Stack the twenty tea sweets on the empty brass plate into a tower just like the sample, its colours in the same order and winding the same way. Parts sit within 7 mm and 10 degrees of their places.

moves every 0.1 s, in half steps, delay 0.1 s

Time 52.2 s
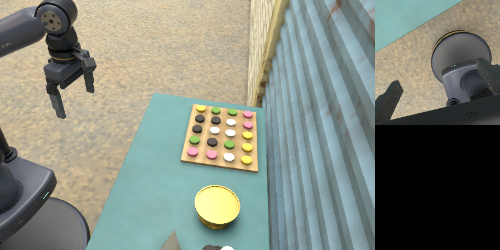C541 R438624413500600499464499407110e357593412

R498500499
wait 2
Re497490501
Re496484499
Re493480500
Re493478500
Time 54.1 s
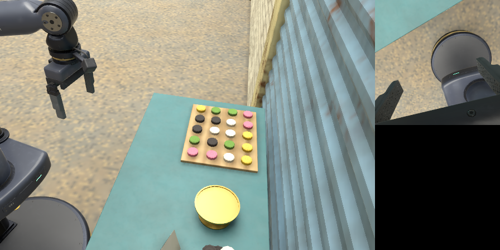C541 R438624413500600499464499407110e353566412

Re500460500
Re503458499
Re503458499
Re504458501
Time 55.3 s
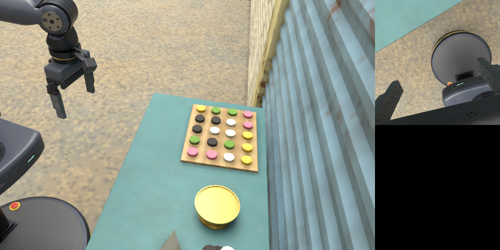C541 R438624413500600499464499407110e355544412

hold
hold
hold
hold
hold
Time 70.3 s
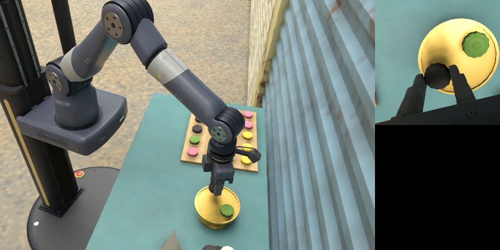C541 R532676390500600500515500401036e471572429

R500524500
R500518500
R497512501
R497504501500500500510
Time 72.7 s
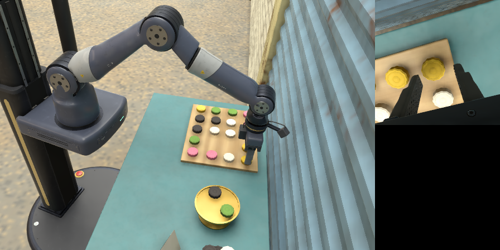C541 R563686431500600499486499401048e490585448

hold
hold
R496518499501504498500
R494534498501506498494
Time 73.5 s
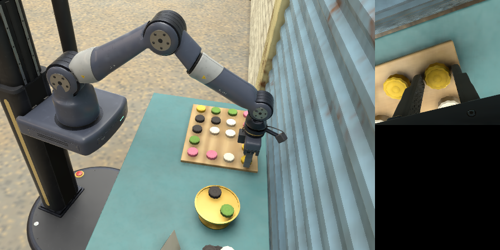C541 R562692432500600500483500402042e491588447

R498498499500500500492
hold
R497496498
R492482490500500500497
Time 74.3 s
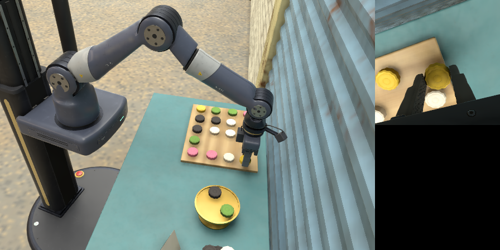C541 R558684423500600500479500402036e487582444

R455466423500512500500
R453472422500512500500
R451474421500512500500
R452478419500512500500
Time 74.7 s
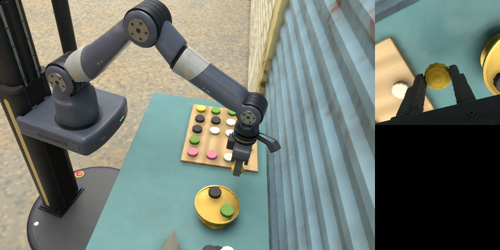C541 R548678406500600500470500405036e479577436

R452482416500512500500
R451486418500512500500
R452490419500512500500
R454496420500512500500
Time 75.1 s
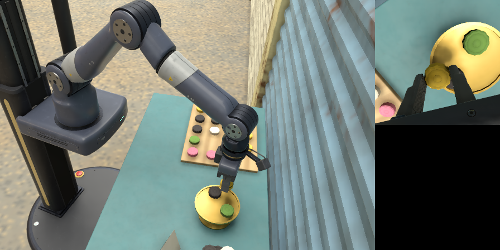C541 R538675388500600501462501408036e474575427

R456500424499510502500
R463506440499510502500
R472508458498508499500
R484504477498504499500
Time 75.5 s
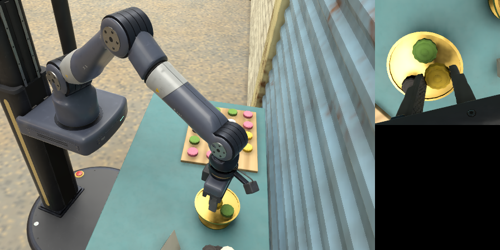C541 R530676375500600501455500411036e471577422

hold
R500498500
hold
R499500502
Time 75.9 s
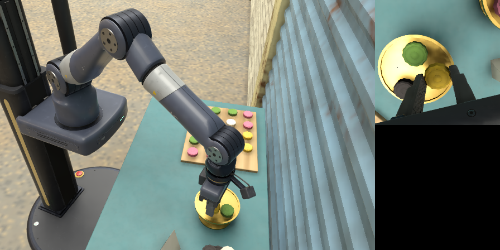C541 R529676373500600500454500411036e470577420

R499512502
R499526502
R499528502
R497520501
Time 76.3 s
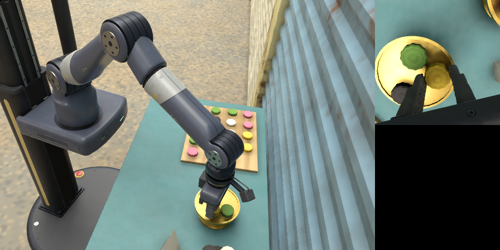C541 R529680373500600500455500411036e471578420

R498508499
R498502499500502500507
hold
R499500502500500500500
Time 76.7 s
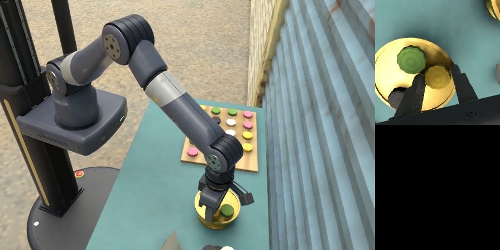C541 R529682373500600500454500411043e472580419

hold
R499494502500500500505
R499476502
R500456507
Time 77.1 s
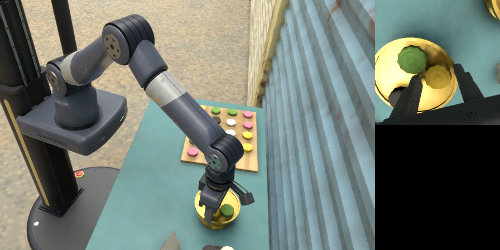C541 R530681373500600500454500411048e472580419

R504440527500502500500
R511436545500506500500
R519454570500506500500
R526484588500506500500
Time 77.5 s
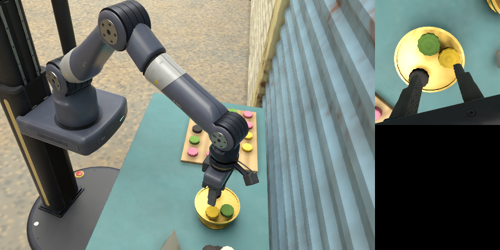C541 R532669383500600500451500413048e469572426

R528508597500506500500
R527522594500506500500
R527532591500508500500
R525538590501508498500
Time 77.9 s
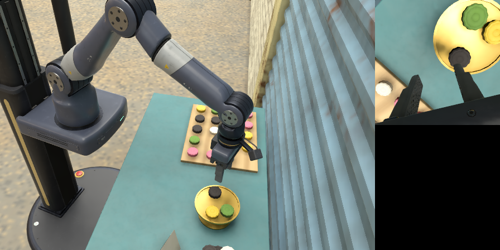C541 R539673404500600499447499415048e473570436

R524540587503506499500
R526540588502506501500
R525540586500506500500
R523536582501506498500
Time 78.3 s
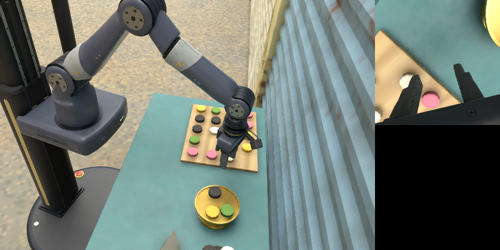C541 R544681421499600500443499418048e478572442

R519526567501506498500
R513516549
R507506526500502500500
hold
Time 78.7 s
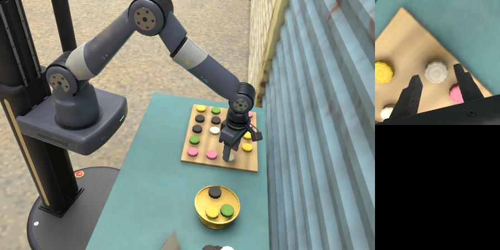C541 R548686434500600500440500420048e483575449

hold
hold
hold
R496516499501502498500
R494532498501502498494
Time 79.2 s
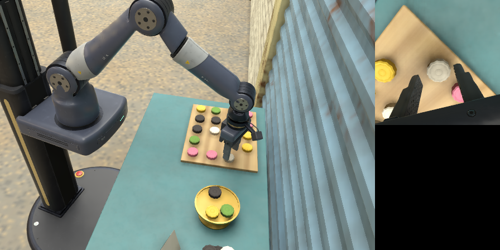C541 R548687434500600500440500420048e483576449

R494528498
R496512499
R498502499
hold
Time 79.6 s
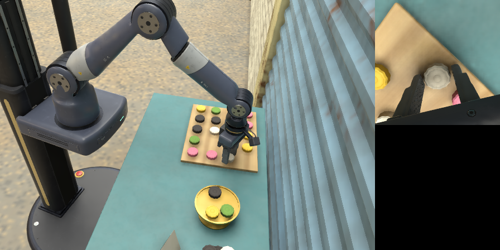C541 R548692434500600500439500421042e484577448

hold
R497498501500500500492
hold
hold
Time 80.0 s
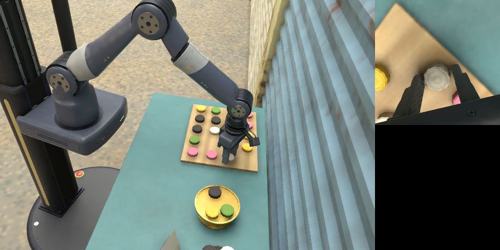C541 R548692434500600500439500421040e484577448

R498498499500500500497
R498496499
R497480491
R495462475500502500500
R491454451500512500500
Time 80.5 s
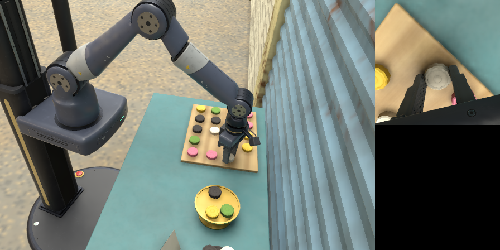C541 R548689432500600500439500421036e483576447

R488454430500520500500
R487458413500524500500
R486464408500524500500
R484472404500526500500
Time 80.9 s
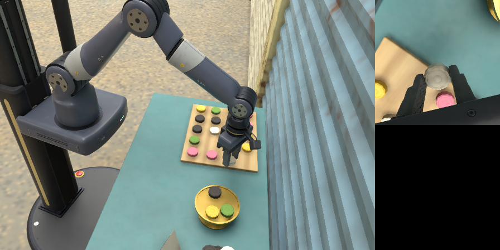C541 R545680416500600500428500431036e478574439

R485478402500526500500
R487484403500524500500
R487490410498524499500
R487498427497522501500
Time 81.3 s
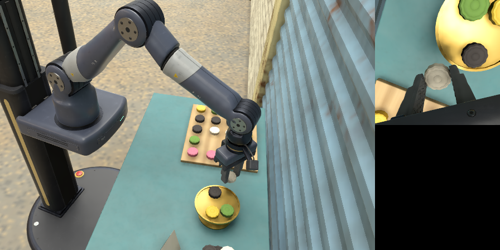C541 R543676397500600501417501444036e477576432

R491500444499518502500
R495502471
hold
R498498503498500499500
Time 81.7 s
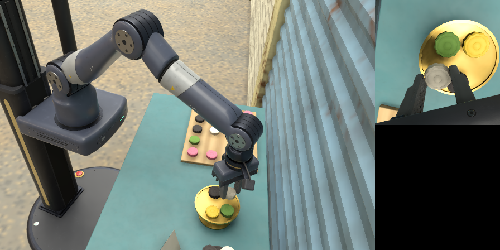C541 R541676385500600501411500455036e477580425

hold
hold
R498498499
hold
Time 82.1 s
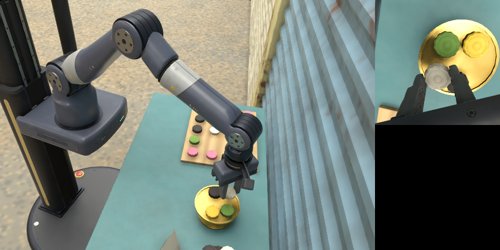C541 R541676385500600500411500455036e476579426

R498506499
R500520500
R500526500
R499522502
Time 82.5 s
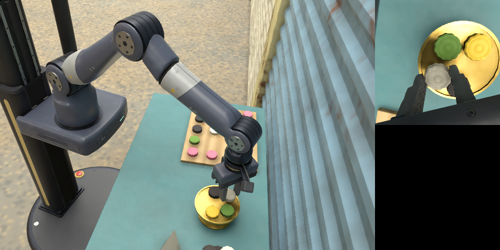C541 R542680385500600500411500455036e477581425

R499514502
R499506502
R497502501500500500507
hold
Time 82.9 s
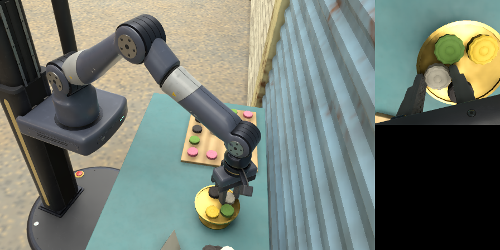C541 R542682385500600500411500455037e478582425

hold
hold
R499486502501500498505
R498466503
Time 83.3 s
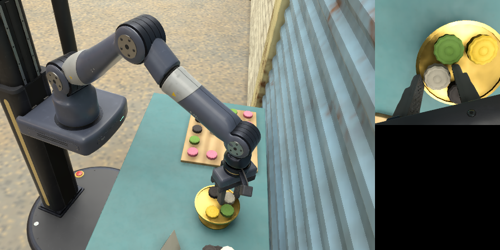C541 R541682385500600500411500455047e478582425

R496444514500502500500
R493432533500504500500
R489444557500504500500
R485478581500506500500
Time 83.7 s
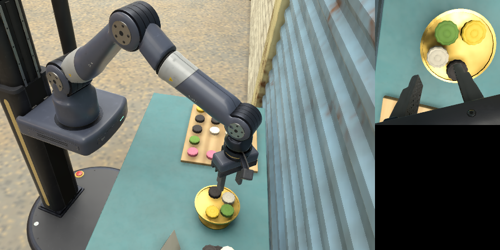C541 R541670390501600500410501457048e475576428

R484510595500506500500
R481528595500506500500
R482540593502506501500
R484546590502506501500
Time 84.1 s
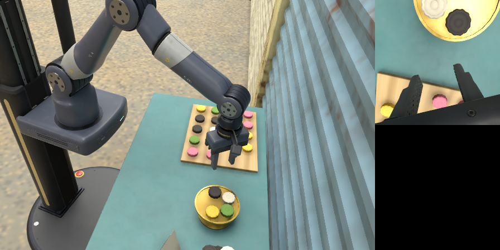C541 R537673410501600500408500461048e471568438

R484548587500506500500
R484546583500506500500
R486538572500506500500
R489526557500504500500
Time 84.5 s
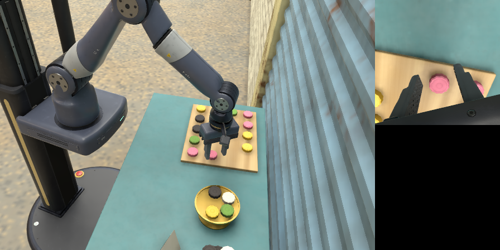C541 R534684431500600500406500466048e474567448

R492514538
R496504517
R498500503
hold
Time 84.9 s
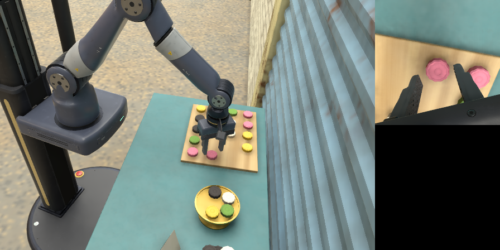C541 R533686436500600500406500466048e475567450

hold
hold
R497516501
R497530501500500500494
R497526501
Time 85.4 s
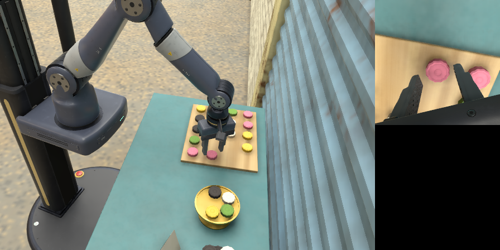C541 R533688436500600500406500466048e475567450

R498510499
R498502499
hold
R500500500500500500492
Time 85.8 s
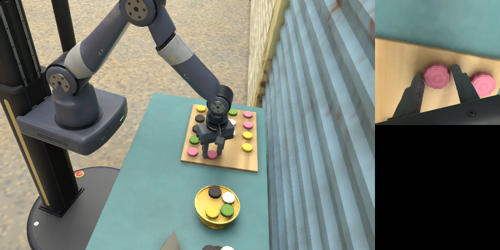C541 R533692436500600500406500466042e477569450

hold
R498496499
R497482491
R493466478501502498497
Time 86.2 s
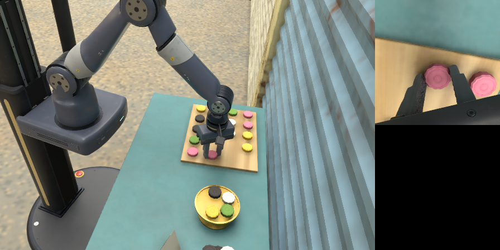C541 R533691436500600500406500466037e477569450

R489456457501510498497
R488454437500520500500
R487458425500522500500
R485462416500522500500
